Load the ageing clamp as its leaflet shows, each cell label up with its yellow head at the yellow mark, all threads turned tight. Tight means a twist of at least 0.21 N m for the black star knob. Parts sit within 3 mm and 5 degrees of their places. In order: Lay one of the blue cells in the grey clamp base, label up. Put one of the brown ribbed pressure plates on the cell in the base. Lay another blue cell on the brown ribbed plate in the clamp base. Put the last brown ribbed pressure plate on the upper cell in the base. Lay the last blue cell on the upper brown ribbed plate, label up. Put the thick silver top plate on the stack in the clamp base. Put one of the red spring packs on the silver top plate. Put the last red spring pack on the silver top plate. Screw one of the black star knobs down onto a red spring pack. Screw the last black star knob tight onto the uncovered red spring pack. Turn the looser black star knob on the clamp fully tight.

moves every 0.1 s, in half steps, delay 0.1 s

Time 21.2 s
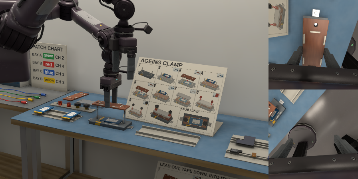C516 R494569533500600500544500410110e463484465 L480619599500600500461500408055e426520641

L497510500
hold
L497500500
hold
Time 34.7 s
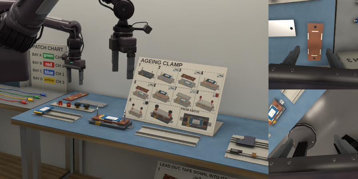C516 R493569533500600500544500410110e463483465 L426620693500600499414501552070e358530673

hold
L500498497
hold
hold
L501498496
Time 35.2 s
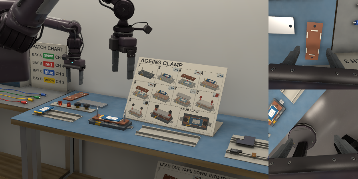C516 R493569533500600500544500410110e463483465 L426620694500600500413500549070e358530673

hold
hold
hold
L500520503
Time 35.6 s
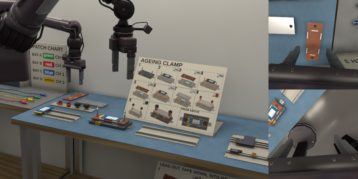C516 R493569533500600500544500410110e463483465 L426620694500600500413500550070e359530673

L502544507
L502556510
L502558510
L500552503e524510502
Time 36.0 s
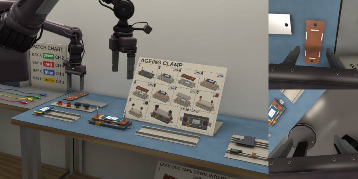C516 R493569533500600500544500410110e463483465 L427630696500600500413500550070e362532674

L498542499e522508502
L500528497
L497520497
L498510499
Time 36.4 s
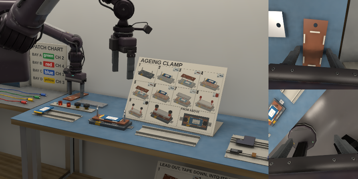C516 R493569533500600500544500410110e463484465 L427639696500600500413500550070e365534674

hold
hold
L500496497500498500478
hold
hold
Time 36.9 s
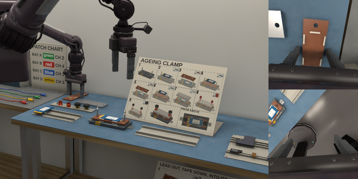C516 R493569533500600500544500410110e463484465 L427640696500600500413500549070e366535674

hold
hold
hold
hold
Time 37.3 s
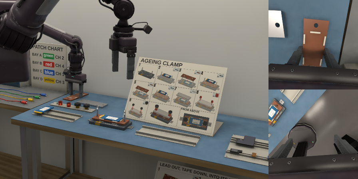C516 R493569533500600500544500410110e463484465 L427640696500600500413500549055e366534674

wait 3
L501476493500502500500
L507456482500506500500
L525454453501520498500
L541462422500532500500
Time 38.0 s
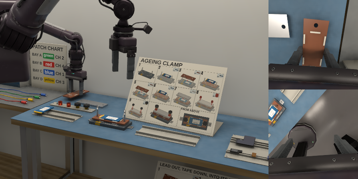C516 R493569533500600500544500410110e463484465 L428634693500600500415500552055e364533674

L553466401500540500500e537486499
L557468392500546500500e548484498
L559470390500548500500e561484495
L559468390500546500500
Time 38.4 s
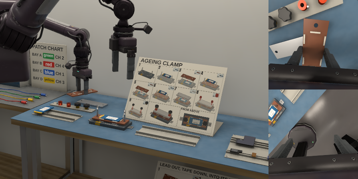C516 R493569533500600500544500410110e463484465 L440627672500600500436500577055e370530674

L559468390500546500500
L557470389499546502500e583482480
L557470389499546502500e591466471
L559470390500546500500e593466462
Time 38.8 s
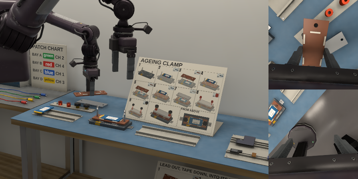C516 R493569533500600500544500410110e463484465 L454620648500600500467500594055e386527671

L559472390500548500500e590474457
L559478390498548499500e592470444
L559486390498548499500e594474432
L559492390500548500500e588484427
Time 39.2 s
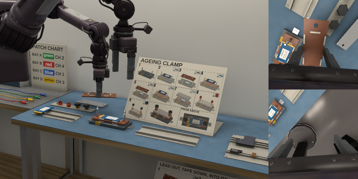C516 R494569533500600500544500410110e463483465 L465616627500600500498500600055e406520661

L556498393500544500500e580496424
L550500407500540497500e567502428
L532512436500528497500
L515522466498516499500
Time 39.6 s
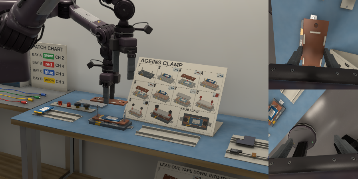C516 R494569533500600500544500410110e463484465 L478615604500600500532500595055e423517645

L505516488
hold
hold
L497498500
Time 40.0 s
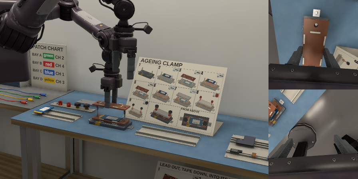C516 R494569533500600500544500410110e463483465 L480619599500600500539500592055e426520641

hold
hold
L496498502
L496498505
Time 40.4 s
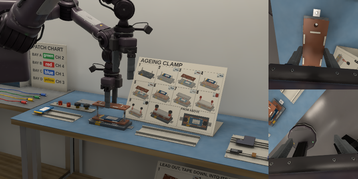C516 R494569533500600500544500410110e463484465 L481619599500600500539500592055e426520641

hold
hold
hold
L497504500
L496510502
